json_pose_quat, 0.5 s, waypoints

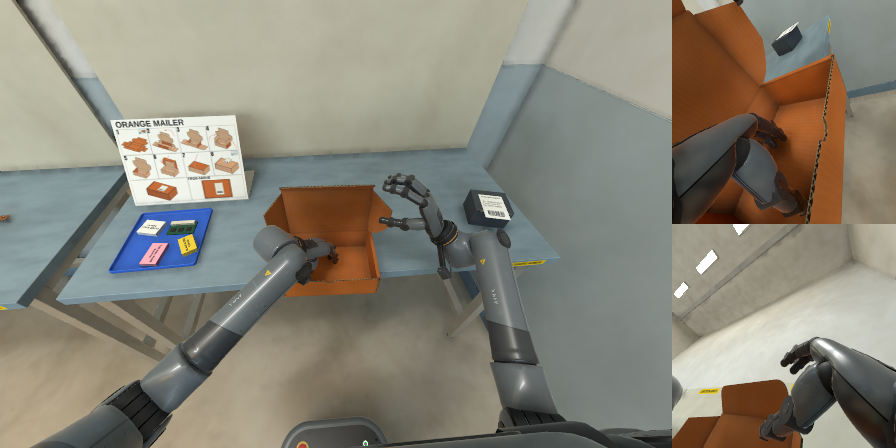R 540 -153 1109, 42 91 -5, 12 0 99, 81, tips 17 -2 124, 28 95 125, 6 95 125, -17 94 121. L 525 13 879, 1 -1 -100, -66 75 -1, 82, tips 17 2 124, 28 -97 125, 6 -97 124, -17 -97 121. Base. Camera 130 -5 1495, 68 -5 -73, -7 -100 0
{"right": {"position": [0.540, -0.153, 1.109], "rotation": [0.109, 0.194, 0.699, 0.680], "gripper": 0.081, "thumb": [0.017, -0.002, 0.124], "index": [0.028, 0.095, 0.125], "middle": [0.006, 0.095, 0.125], "ring": [-0.017, 0.094, 0.121]}, "left": {"position": [0.525, 0.013, 0.879], "rotation": [0.004, -0.353, 0.936, -0.005], "gripper": 0.082, "thumb": [0.017, 0.002, 0.124], "index": [0.028, -0.097, 0.125], "middle": [0.006, -0.097, 0.124], "ring": [-0.017, -0.097, 0.121]}, "base": [0.000, 0.000, 0.000]}

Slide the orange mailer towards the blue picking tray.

{"right": {"position": [0.535, -0.155, 1.110], "rotation": [0.110, 0.193, 0.700, 0.679], "gripper": 0.083, "thumb": [0.017, -0.003, 0.124], "index": [0.028, 0.096, 0.125], "middle": [0.006, 0.097, 0.125], "ring": [-0.017, 0.097, 0.121]}, "left": {"position": [0.523, 0.010, 0.881], "index": [0.028, -0.096, 0.125], "ring": [-0.018, -0.097, 0.121]}}
